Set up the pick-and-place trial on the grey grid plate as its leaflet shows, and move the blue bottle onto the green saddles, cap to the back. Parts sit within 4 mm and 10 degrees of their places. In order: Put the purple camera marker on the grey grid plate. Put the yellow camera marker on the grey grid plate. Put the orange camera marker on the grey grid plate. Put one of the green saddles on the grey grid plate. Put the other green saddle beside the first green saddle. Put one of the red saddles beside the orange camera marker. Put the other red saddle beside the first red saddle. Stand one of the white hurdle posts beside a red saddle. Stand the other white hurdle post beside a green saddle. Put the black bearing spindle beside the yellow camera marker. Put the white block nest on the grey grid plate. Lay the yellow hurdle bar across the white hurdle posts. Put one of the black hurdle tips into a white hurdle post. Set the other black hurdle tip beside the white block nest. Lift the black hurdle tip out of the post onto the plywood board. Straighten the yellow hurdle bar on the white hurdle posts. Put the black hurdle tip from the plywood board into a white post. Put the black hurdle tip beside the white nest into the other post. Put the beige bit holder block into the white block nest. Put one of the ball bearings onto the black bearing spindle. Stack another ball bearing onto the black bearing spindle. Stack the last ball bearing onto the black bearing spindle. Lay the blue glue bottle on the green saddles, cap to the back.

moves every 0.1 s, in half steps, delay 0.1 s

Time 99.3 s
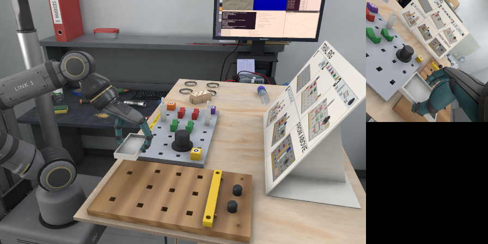C527 R470590405500600500597500477048t513506605i518567605m503567605e373574395

R527530623e535468524
R524536606e531472524
R518540575e521480518
R511540546
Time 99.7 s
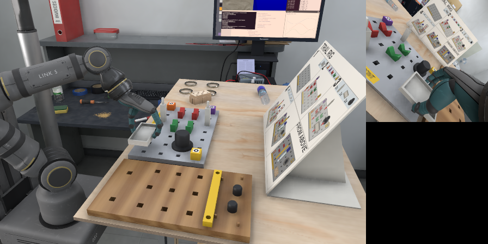C527 R475594424500600500597500477048t513506605i518567605m503567605e379568399

R506530522
hold
R502506501
hold
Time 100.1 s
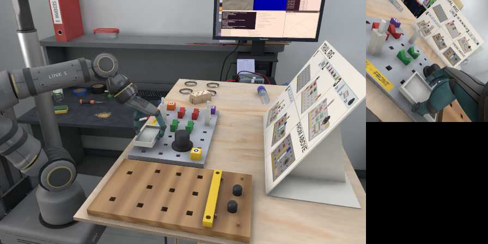C527 R476599431500600500597500477048t513506605i518567605m503567605e380567401

hold
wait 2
R503500499497500501500
R505502498495498502500
R505506498492498503500
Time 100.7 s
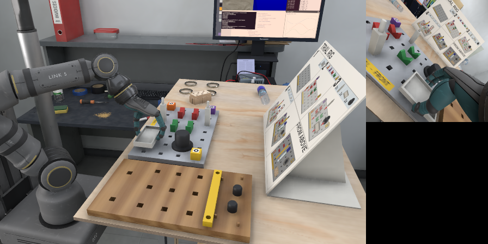C527 R476599430500600500597500477048t513506605i518567605m503567605e380567401

R505508498
R503512499
R503514499
R501514498
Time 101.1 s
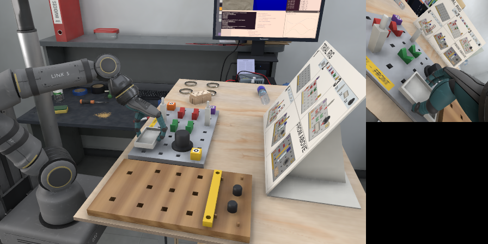C527 R477600430498600497598501478048t513506605i518567605m503567605e381566401

R501514498
hold
hold
R503502499
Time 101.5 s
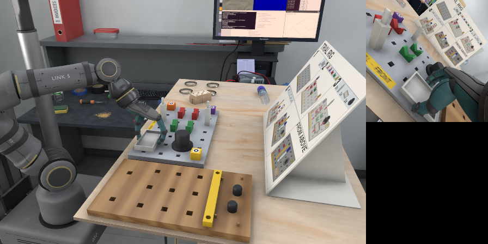C527 R477603430498600497598501478048t513506605i518567605m503567605e381566401

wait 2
Rt500513499i499492499m501495499
Rt500505500i500497500m500498500
Rt500499500i500501500m500501500
Rt500499500i500502500m500502500
Rt500499500i500502500m500502500
R501494498t500498500i500502500m500503500
R501474498t500495500i500507500m500507500
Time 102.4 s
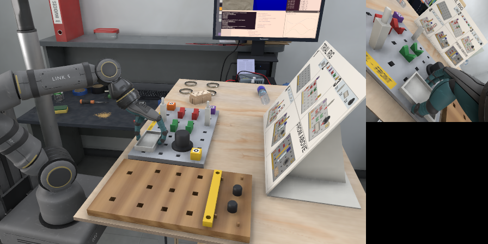C527 R477603430498600497598501478052t513504605i518569605m503569605e381566401

R504450495t500495500i500507500m500507500
R517426477t500498500i500506500
R532416455t500501500
R551428426503500499500e533486504
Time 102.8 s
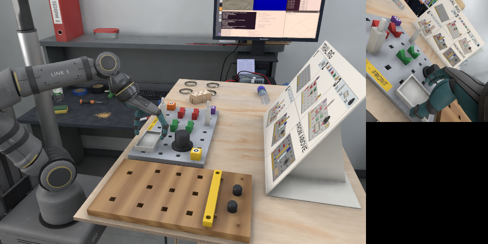C527 R477597430498600497598501478063t513500605i518576605m503576606e382565402

R565452406e539484501
R575478391e543484501
R579494384501502498500
R581506383501502498500
